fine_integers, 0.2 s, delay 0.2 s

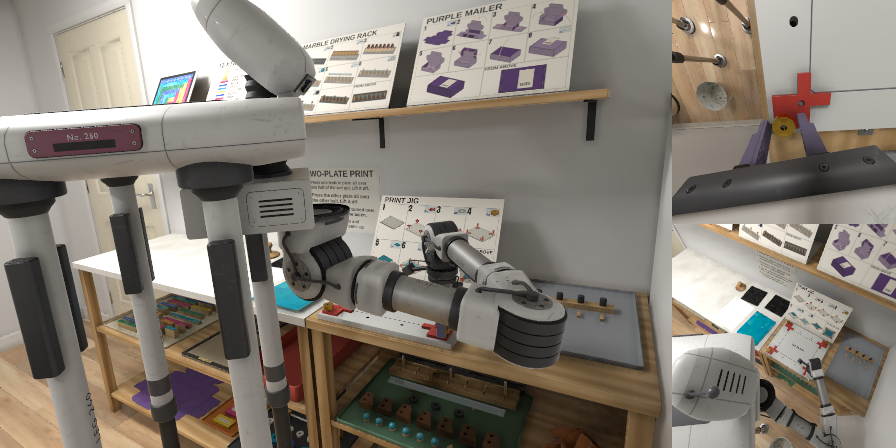R 520 143 844, 0 0 -100, 47 88 0, 38. Base. Camera 238 -739 1326, 5 97 -23, 99 -7 -7
51993,14339,84362,-7563,-30484,-37,3794,0,0,0

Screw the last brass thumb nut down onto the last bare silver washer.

51985,14340,84362,5748,-30951,-12,3794,-6,6,1
